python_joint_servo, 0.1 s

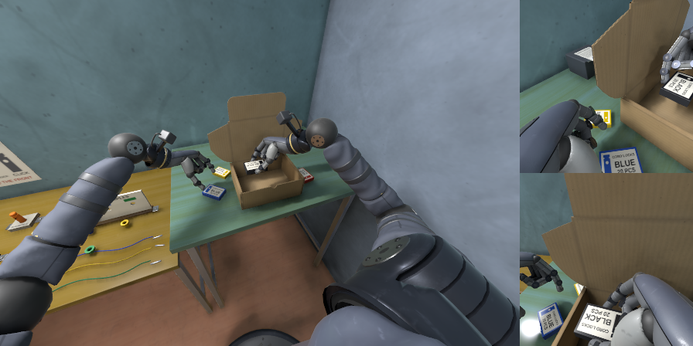R joints 17 55 7 126 67 -78 61, 495 -279 106, 18 62 -77, 96 -28 0, 27, tips 15 17 124, 15 73 125, 6 45 63, -10 42 56, -22 42 51. L joints 70 5 -54 70 -102 70 -161, 568 -137 68, -38 -37 -85, -71 70 2, 46, tips 15 -5 125, 15 -88 125, 6 -44 74, -10 -40 66, -21 -39 60. Torso joints 554. Base. Camera 122 -47 444, 64 -42 -65, -55 -83 0
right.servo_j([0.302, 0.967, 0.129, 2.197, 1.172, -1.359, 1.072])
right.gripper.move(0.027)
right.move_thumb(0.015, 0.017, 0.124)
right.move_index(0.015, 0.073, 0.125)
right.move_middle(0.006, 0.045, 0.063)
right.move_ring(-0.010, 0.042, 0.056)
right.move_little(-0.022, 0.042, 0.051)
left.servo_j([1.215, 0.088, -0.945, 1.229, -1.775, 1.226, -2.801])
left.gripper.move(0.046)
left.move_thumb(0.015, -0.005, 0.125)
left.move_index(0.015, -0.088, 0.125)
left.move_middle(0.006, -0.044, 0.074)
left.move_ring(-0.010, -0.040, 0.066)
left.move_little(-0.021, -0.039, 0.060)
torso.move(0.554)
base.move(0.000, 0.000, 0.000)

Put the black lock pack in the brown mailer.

right.servo_j([0.371, 0.952, 0.055, 2.168, 1.167, -1.357, 1.061])
right.gripper.move(0.012)
right.move_thumb(0.016, 0.028, 0.123)
right.move_index(0.016, 0.062, 0.123)
right.move_ring(-0.011, 0.042, 0.056)
right.move_little(-0.021, 0.042, 0.050)
left.servo_j([1.212, 0.116, -0.940, 1.244, -1.778, 1.224, -2.789])
left.gripper.move(0.045)
left.move_thumb(0.015, -0.004, 0.125)
left.move_ring(-0.010, -0.040, 0.067)
left.move_little(-0.021, -0.039, 0.059)
base.move(-0.003, 0.000, -0.023)
